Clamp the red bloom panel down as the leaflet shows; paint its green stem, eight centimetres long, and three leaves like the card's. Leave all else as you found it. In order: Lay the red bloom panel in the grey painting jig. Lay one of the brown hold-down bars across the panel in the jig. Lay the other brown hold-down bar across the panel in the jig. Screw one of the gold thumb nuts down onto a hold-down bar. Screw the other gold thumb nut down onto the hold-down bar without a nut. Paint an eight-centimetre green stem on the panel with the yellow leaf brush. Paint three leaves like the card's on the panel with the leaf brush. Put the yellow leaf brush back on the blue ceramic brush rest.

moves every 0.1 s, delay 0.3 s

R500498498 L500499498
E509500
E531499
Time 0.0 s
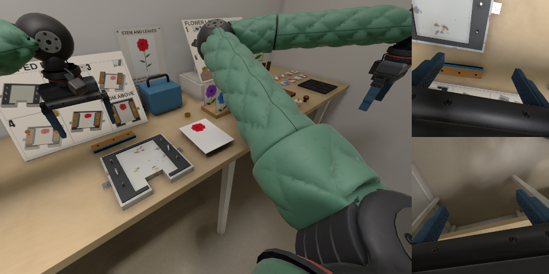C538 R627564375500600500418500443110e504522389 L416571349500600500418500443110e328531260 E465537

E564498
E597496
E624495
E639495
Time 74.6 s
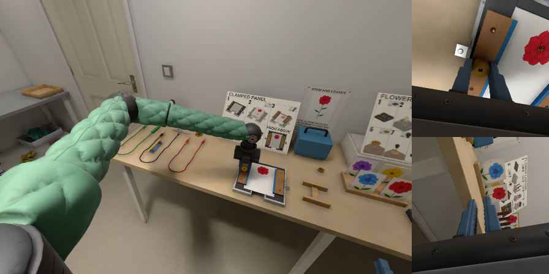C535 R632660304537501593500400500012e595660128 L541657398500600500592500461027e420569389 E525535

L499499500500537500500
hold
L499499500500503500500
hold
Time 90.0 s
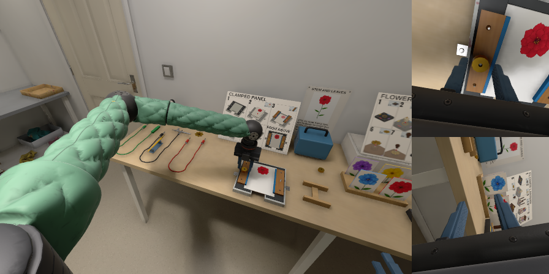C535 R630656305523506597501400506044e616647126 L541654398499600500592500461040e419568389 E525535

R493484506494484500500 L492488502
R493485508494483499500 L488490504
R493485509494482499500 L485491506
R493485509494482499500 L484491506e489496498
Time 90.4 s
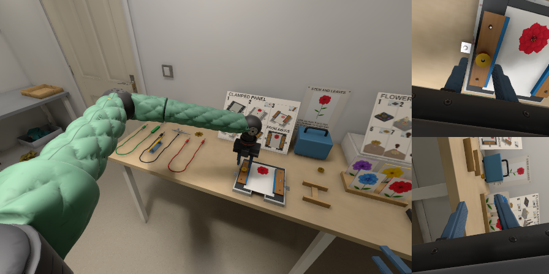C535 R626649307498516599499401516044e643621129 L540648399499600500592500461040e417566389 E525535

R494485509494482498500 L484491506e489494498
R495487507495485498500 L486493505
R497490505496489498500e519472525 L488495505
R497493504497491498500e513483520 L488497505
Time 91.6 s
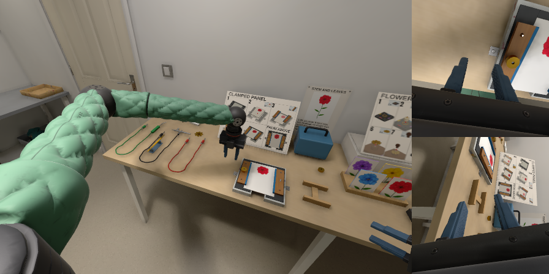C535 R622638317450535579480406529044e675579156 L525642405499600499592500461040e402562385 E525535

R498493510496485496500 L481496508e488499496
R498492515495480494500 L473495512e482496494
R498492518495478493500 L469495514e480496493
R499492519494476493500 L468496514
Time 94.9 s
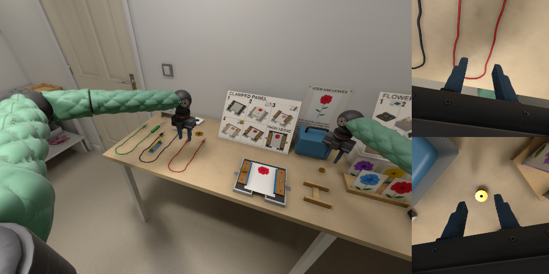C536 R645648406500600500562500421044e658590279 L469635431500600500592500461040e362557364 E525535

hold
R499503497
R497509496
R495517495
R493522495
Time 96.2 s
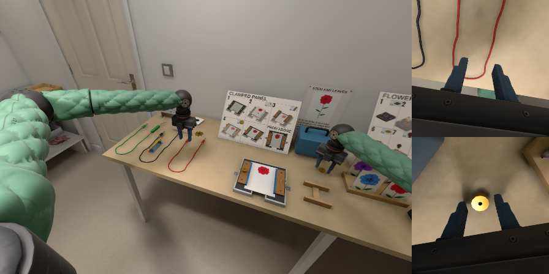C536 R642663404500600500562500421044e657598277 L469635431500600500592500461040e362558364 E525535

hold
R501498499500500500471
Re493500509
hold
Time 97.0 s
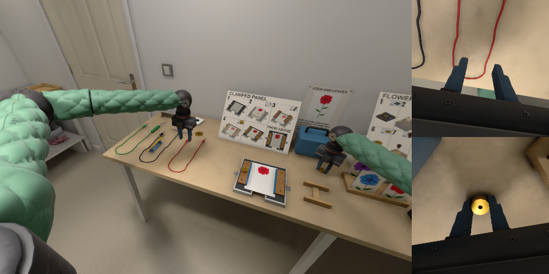C536 R642666404500600500562500421026e656598277 L469635431500600500592500461040e362558364 E525535

hold
R500497498
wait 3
R500493499
R500486499
R498477498
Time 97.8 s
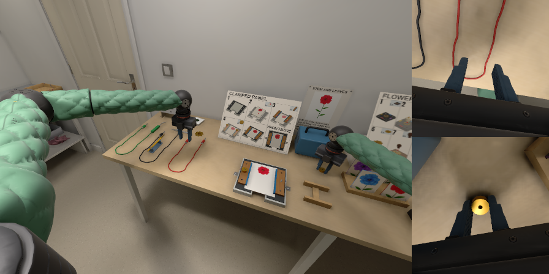C536 R642665404500600500562500421026e657598277 L469635431500600500592500461040e362558364 E525535

R493471496
R481471491500502501500e500492504
R467477486500504501500e500496502
R453484481500506500500e499502500
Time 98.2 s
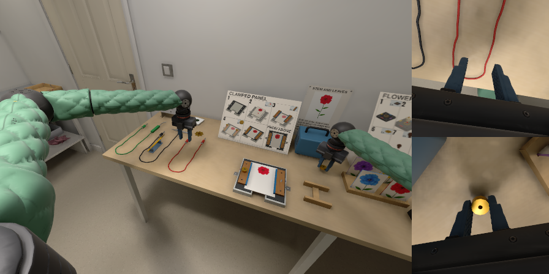C536 R641659403500600500562500421026e657597277 L469635430500600500592500461040e362558364 E525535

R443488477500507500500
R439490476499508500500
R439490476499508501500
R438490476500507501500
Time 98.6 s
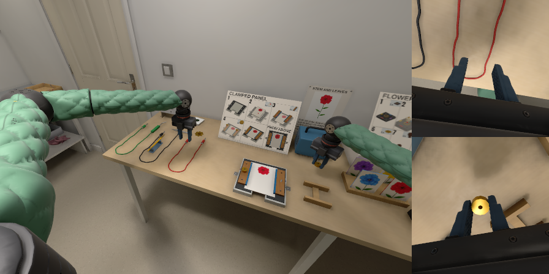C536 R625650398500600501556500417026e660594275 L469635431500600500592500461040e362557364 E525535

R440491476500507501500
R444494477499507501500
R453499481499506500500
R468506487500504500500
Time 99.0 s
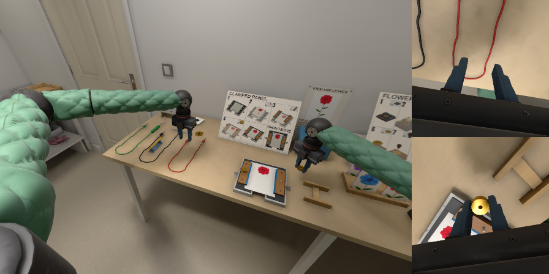C536 R599646388500600501547501412026e659597275 L469635431500600500592500461040e363558364 E525535

R482512492
R493513496500501501500e494506504
R498510498
hold
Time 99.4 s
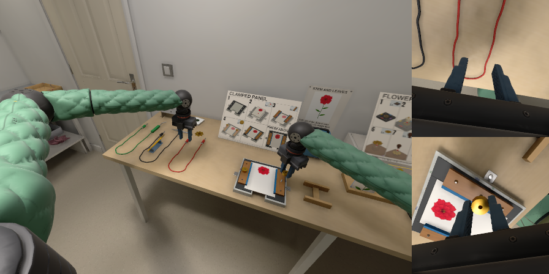C536 R582647381500600500540500408026e655602278 L469635431500600500592500461040e363558364 E525535

hold
hold
hold
R501499499
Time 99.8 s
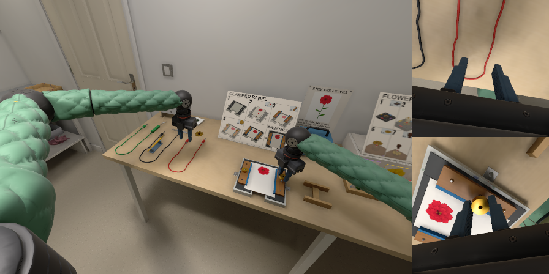C536 R581652381500600500539500408026e655603277 L469635431500600500592500461040e363558364 E525535

R501501499
R501502498
R501503498
R501503499
R500503499
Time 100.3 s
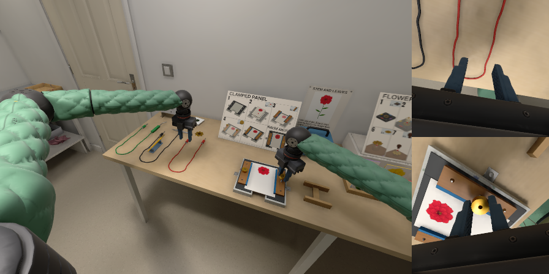C536 R581652381500600500539500408026e655603277 L469635431500600500592500461040e363558364 E525535

R500503499
R500503499
R500503499
R501503499
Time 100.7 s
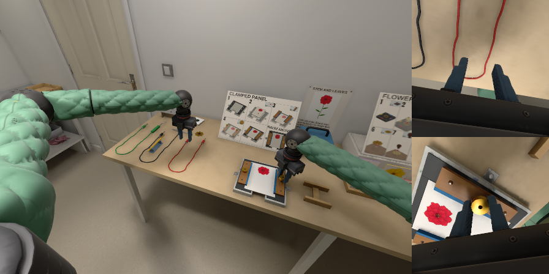C536 R581654381500600500539500408026e654604277 L469635431500600500592500461040e363558364 E525535

R501503498
hold
R500498499
hold
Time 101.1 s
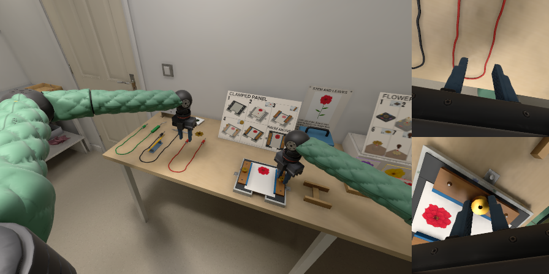C536 R581656381500600500539500408025e654605277 L469635431500600500592500461040e363558364 E525535

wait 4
R500498498500523500500
R500498498500547500500
R500498499500556500500
R500498499500557500500
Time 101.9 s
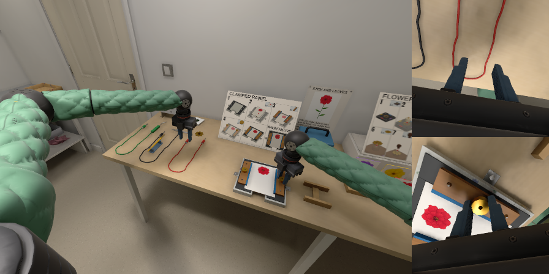C536 R581656381500600500539500408025e654605277 L469635431500600500592500461040e363558364 E525535

R500498499500557500500
R500498499500557500500
R500498499500557501500e488518501
R500499500500558501500
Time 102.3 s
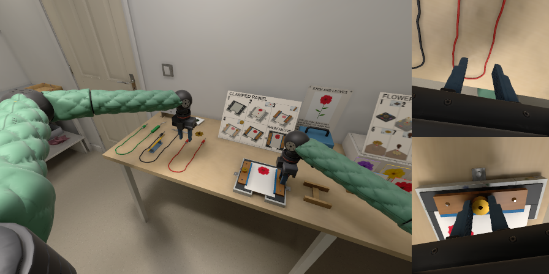C536 R581656381500600500467500406025e651612276 L469635431500600500592500461040e363558364 E525535

R501499500500558500500
R501499500501557500500
R501499500501559500500
R501499500500558500500
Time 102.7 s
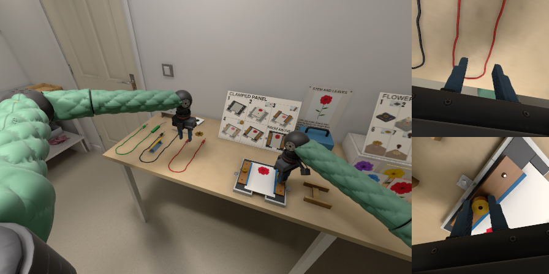C536 R581656381500600500412500452025e648620275 L469635431500600500592500461040e363558364 E525535

R501499500501558501500e481523501
R502499500501558500500
R502499500501558500500
R502499500501557500500
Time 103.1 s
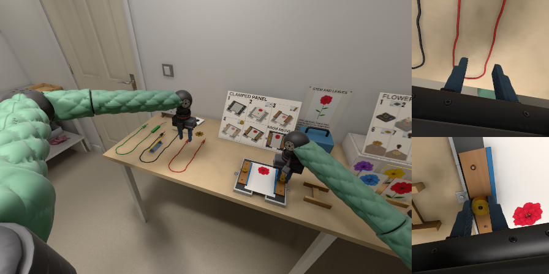C536 R581656381500600500406501533025e641630273 L469635431500600500592500461040e363558364 E525535

R502499500501559500500
R502499499501557500500e472523501
R502499499500558500500e476518502
R502499499500553501500e486510503
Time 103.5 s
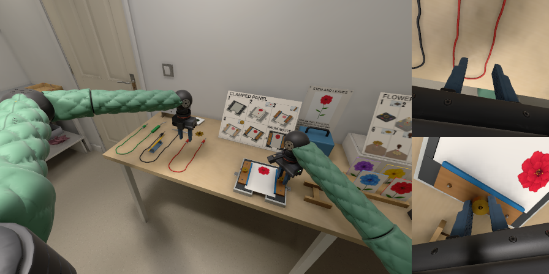C536 R581656381500600500462500592025e633640272 L470635431500600500592500461040e363558364 E525535

R502499499501534500500
hold
R502499498500502500500
hold
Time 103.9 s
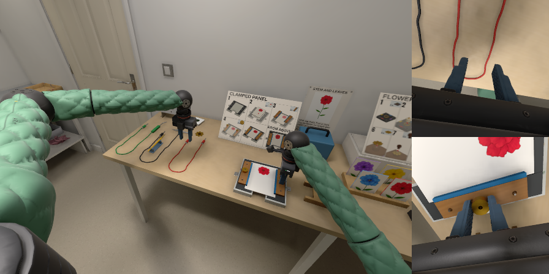C536 R581656381500600500551500586025e625649272 L470635431500600500592500461040e364558364 E525535

R500498499
hold
hold
hold
R502499498500476500511
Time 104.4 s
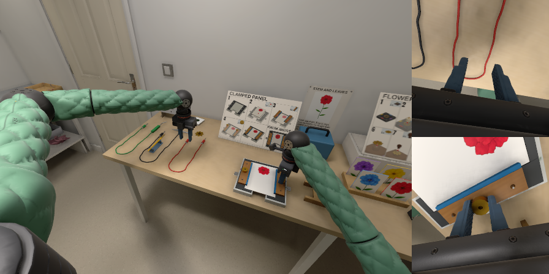C536 R581656381500600500561500579025e623649272 L470635431500600500592500461040e364558364 E525535

R502499498500452500500
R502499498500441500500e529470505
R501498498500441500500
R501498499500443500500
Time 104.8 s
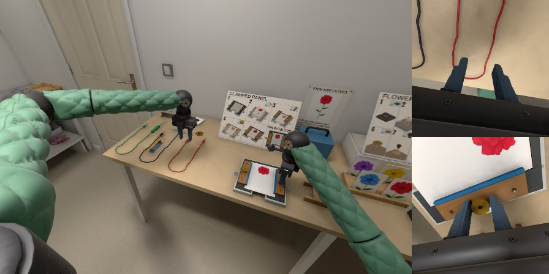C536 R581656381500600500541500591036e625648272 L470635431500600500592500461040e363558364 E525535

R500498499500443500500
R500498499500442501500
R501498498500441501500e517474506
R501499498500441501500
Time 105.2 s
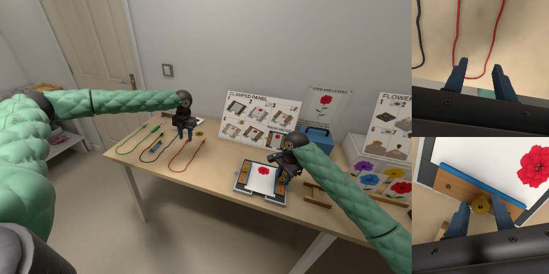C536 R581656381501600500458500591036e636636273 L469635431500600500592500461040e363558364 E525535

R501498499500442500500
R500498499500442500500
R500498499500441500500
R500499498500441501500e509478507
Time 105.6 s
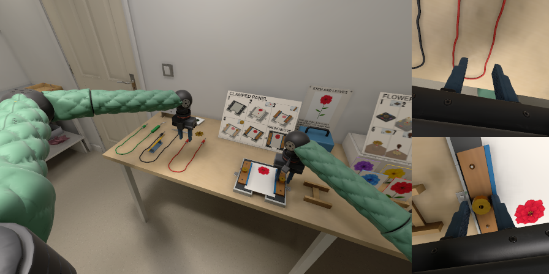C536 R581656381500600500404500528036e645626274 L469635431500600500592500461040e363558364 E525535

R500498498500442501500
R501497499500443500500
R501498499500443500500
R501499499501441500500
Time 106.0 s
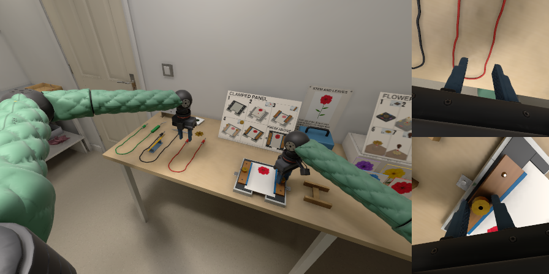C536 R581656381500600500417500445036e650616275 L469635431500600500592500461040e363558364 E525535

R500499498501442500500
R500498498500442500500
R500498499500442500500e502483508
R500498499500443500500
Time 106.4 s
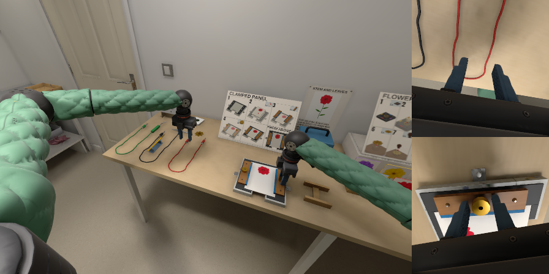C536 R581656381500600500487500401036e653609276 L469635431500600500592500461040e363558364 E525535

R501498499500442500500
R500498498500443500500
R501498499500443500500
R501498499500445500500
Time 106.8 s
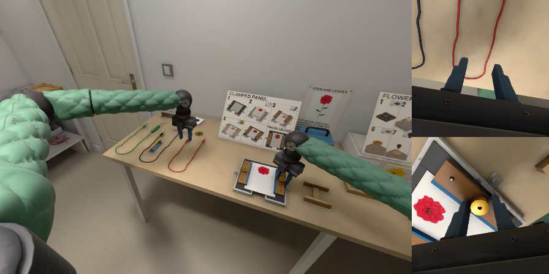C536 R581656381500600500566500425036e655601278 L469635431500600500592500461040e363558364 E525535

R501499499500448501480e500488506
R500499498500482501500
R500498499500525500500
R501499499500550500500
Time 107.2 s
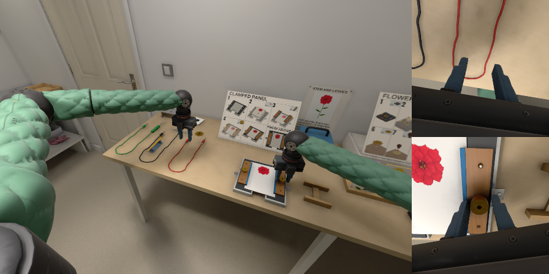C536 R581656381500600500600500497036e657596279 L469635431500600500592500461040e363558364 E525535

R502499499501555500500
R502499499500556500500
R502499498500557500500
R501499498500559500500e492515502
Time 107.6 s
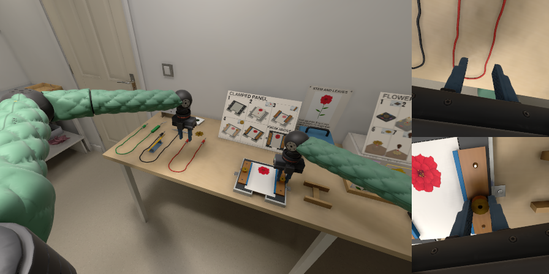C536 R581656381500600500593500463026e657596279 L469635431500600500592500461040e363558364 E525535

R501499498500559500500
R501499498500557500500
R501499498499559500500
R501499498499558500500
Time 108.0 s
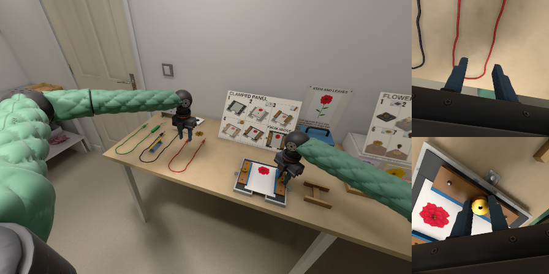C536 R581656381500600500535501406025e655603277 L469635430500600500592500461040e363558364 E525535

R501499498500560500500
R501499498500558500500e489517502
R502499498500558500500
R502499499500557500500
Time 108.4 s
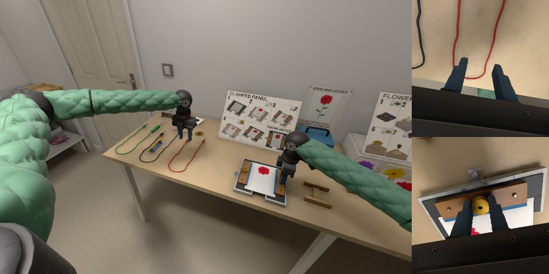C536 R581656381500600500452500412025e653610276 L469635431500600500592500461040e363557364 E525535

R502499499500559500500
R502499499500559500500
R502499499500559500500
R502499499500559501500e484521501
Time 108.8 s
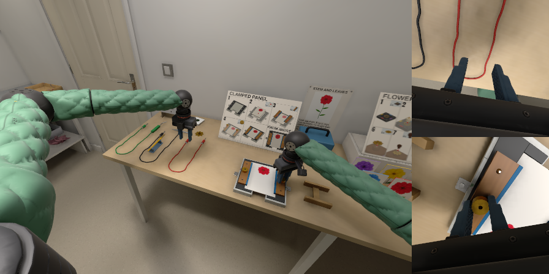C536 R581656381500600500403500478025e649618275 L469635431500600500592500461040e363558364 E525535

R502499499500559500500
R502499499500559500500
R502499499500561500500
R502499499500562500500
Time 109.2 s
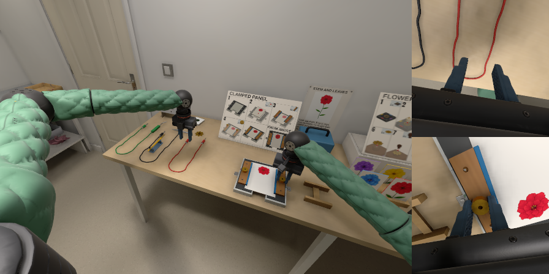C536 R581656381500600500420500560025e644627273 L470635431500600500592500461040e363558364 E525535

R502499498501561500500e474526500
R502499498500561500500
R502499498500559500500
R502499498500557500500e476518503
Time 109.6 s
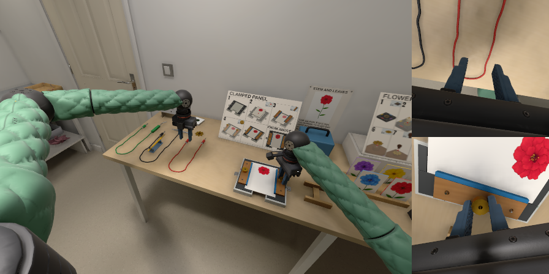C536 R581656381500600500497500600025e635638272 L470635431500600500592500461040e364558364 E525535

R502499498500544500500e489507503
R502499498500523500500
hold
hold
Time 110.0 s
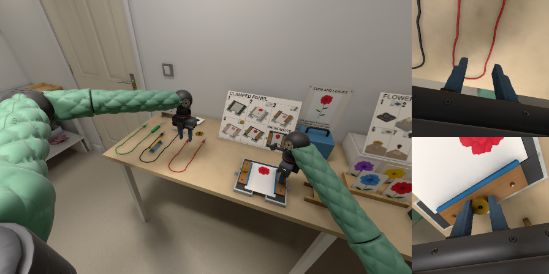C536 R582656381500600500572500570025e625649271 L470635430500600500592500461040e364558364 E525535

R500499499500500500500
hold
hold
hold
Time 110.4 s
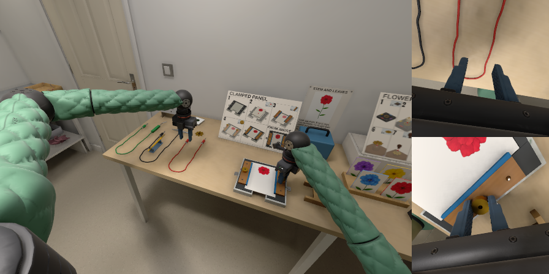C536 R581656381500600500579500561025e624649271 L470635431500600500592500461040e364557364 E525535

R500499499500500500500
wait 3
R500499499500495500511
R501499498500476500500
R502499498500456500500
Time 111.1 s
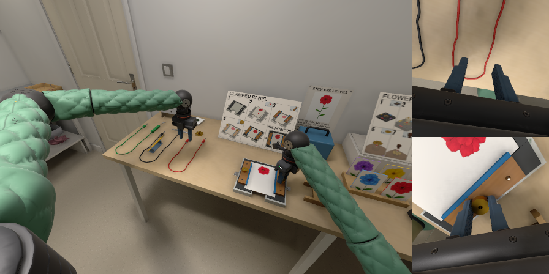C536 R581656381500600500580500560025e623649272 L470635431500600500592500461040e363558364 E525535

R502498498500444500500e527472505
R501498498500440500500
R501498499500440500500
R500498499500439501500e521472507
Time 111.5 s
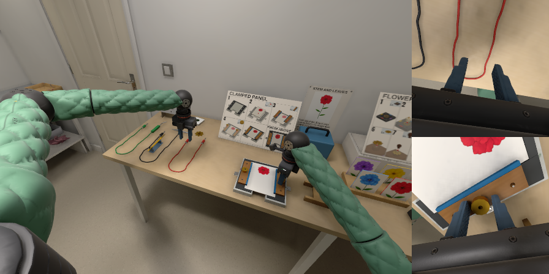C536 R581657381500600500556500583036e628645272 L470635431500600500592500461040e363558364 E525535

R500498499500441501500
R501498499500441500500
R500498499500441500500
R501498498500442501500
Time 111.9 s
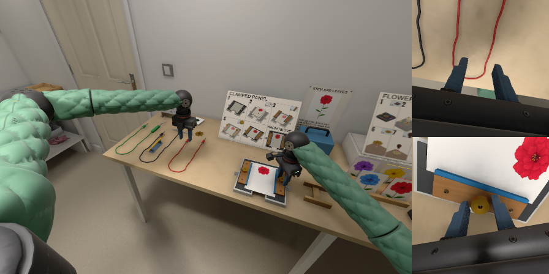C536 R581657381500600500472500596036e639633273 L469635431500600500592500461040e363558364 E525535

R501498498500442501500e511477506
R500498499500441500500
R500498499500441500500
R500499499500442500500
